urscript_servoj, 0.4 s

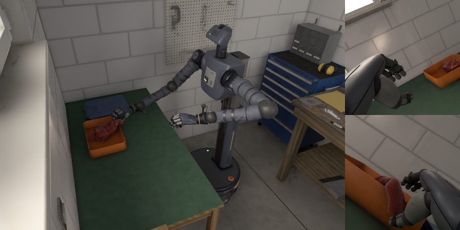R joints 32 21 -30 53 2 17 30, 749 -217 236, 77 25 -59, 56 18 81, 75, tips 15 0 125, 21 91 126, 4 90 125, -13 90 122, -27 80 109. L joints -46 98 20 133 -39 -29 133, 498 239 438, 58 -39 -72, -73 16 -67, 39, tips 15 -20 124, 21 -73 125, 4 -74 125, -12 -74 122, -27 -76 109. Torso joints 744. Base. Camera 1007 1296 1333, -35 -74 -58, -91 42 1
servoj([0.5559, 0.3654, -0.5181, 0.9193, 0.0332, 0.2984, 0.5228]) # right
rq_move(55) # right
set_thumb([0.015, 0.000, 0.125]) # right
set_index([0.021, 0.091, 0.126]) # right
set_middle([0.004, 0.090, 0.125]) # right
set_ring([-0.013, 0.090, 0.122]) # right
set_little([-0.027, 0.080, 0.109]) # right
servoj([-0.8095, 1.7106, 0.3406, 2.3207, -0.6820, -0.4984, 2.3216]) # left
rq_move(153) # left
set_thumb([0.015, -0.020, 0.124]) # left
set_index([0.021, -0.073, 0.125]) # left
set_middle([0.004, -0.074, 0.125]) # left
set_ring([-0.012, -0.074, 0.122]) # left
set_little([-0.027, -0.076, 0.109]) # left
set_torso([0.744])
set_base([0.000, 0.000, 0.0000])

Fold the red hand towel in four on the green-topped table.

servoj([0.5149, 0.4109, -0.5091, 1.0605, 0.0434, 0.2127, 0.5347]) # right
rq_move(79) # right
set_thumb([0.015, 0.002, 0.125]) # right
set_index([0.021, 0.085, 0.126]) # right
set_middle([0.004, 0.082, 0.125]) # right
set_ring([-0.013, 0.082, 0.122]) # right
set_little([-0.027, 0.073, 0.109]) # right
rq_move(152) # left
set_thumb([0.015, -0.019, 0.124]) # left
set_index([0.021, -0.074, 0.125]) # left
set_middle([0.004, -0.074, 0.126]) # left
set_base([0.000, 0.000, 0.0002])
